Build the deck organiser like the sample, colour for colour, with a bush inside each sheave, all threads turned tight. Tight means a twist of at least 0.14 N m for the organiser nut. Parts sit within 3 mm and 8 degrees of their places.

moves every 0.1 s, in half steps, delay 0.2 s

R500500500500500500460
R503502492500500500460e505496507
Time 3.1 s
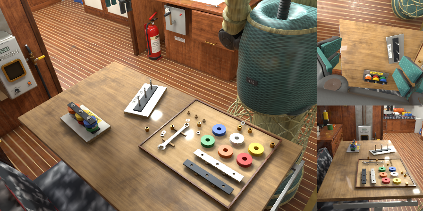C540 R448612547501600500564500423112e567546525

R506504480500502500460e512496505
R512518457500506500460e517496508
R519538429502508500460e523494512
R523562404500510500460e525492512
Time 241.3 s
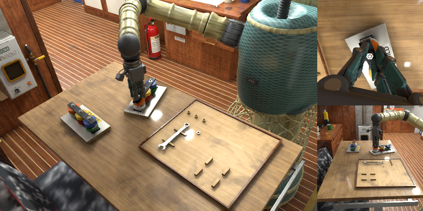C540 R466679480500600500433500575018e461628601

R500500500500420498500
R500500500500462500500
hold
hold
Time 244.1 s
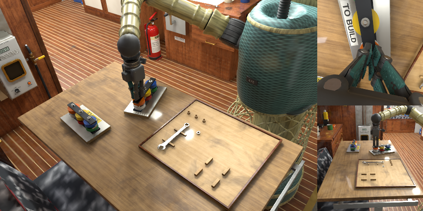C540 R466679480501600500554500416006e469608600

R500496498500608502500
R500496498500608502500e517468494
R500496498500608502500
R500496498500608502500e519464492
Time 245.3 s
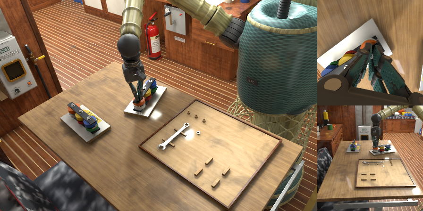C540 R466680480501600500405500470006e478592596

R500496498500450500500
R500496498500422500500e483528506
R502500500500402500500e479536510
R500502500500394500500e479538510
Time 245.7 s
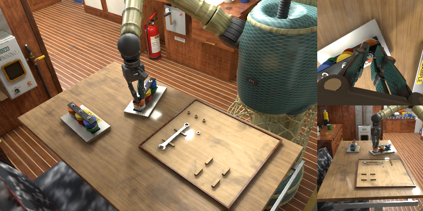C540 R466679480500600500415500448018e475595597

R500500500500392500500e481536506
R500500500500392500500e481536506
R502500500502392500500
R502500498502394500500e486530503
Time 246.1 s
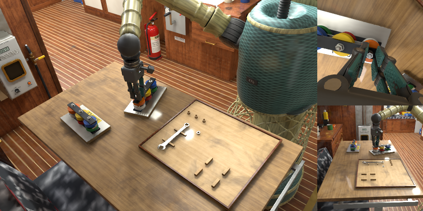C540 R466679480500600500478500402018e471603599

R502500498500396500500
R500500500500396498500e485530505
R500500500500396500500
R500500498500398500500e488526503
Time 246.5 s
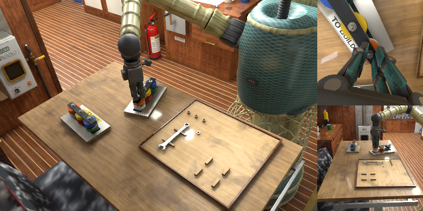C540 R466679480500600500554500416018e468609600

R502500500502398500500
R500500500502398500500e490526501
R502500498500396498500
R502500500500396498500e490524501
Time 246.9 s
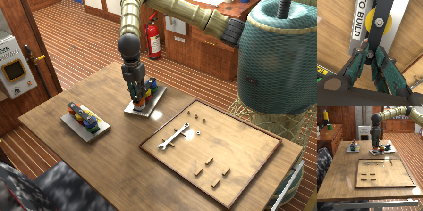C540 R466679480500600500598500478018e466615600

R502498500500398500500
R500500498500398500500e492522501
R500502500500398500500
R500500500500398500500e492522501
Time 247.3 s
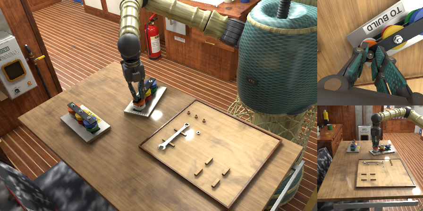C540 R466679480500600500585500552018e464619600

R502498500500396500500
R502500498500396500500e492522497
R500500498500398500500
R500500500502398500500
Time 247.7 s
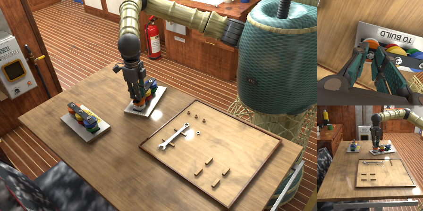C540 R466679480500600500524500597018e462624600

R502498500500396500500e494516497
R502500498500396498500
R500502500500398498500e494520497
R500500500500398500500
